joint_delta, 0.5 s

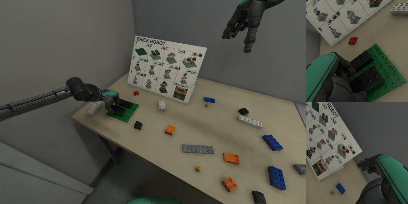R joints 75 46 -24 107 58 -115 32, 493 -267 365, 0 0 -100, 100 0 0, 96, tips 15 -12 123, 21 106 124, 4 106 125, -13 107 122, -28 104 102. L joints 73 59 -81 107 59 -50 30, 526 174 42, 0 -1 -100, -90 43 0, 15, tips 15 -26 124, 15 -67 125, 7 -45 63, -10 -42 56, -22 -42 51. Torso joints 275. Base. Head -2 40. Camera 125 -3 481, 71 -3 -71, -4 -100 0

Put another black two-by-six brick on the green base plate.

L487496497491490521496486t501477492i504523492m500500500r500499499l500500500 B500500500
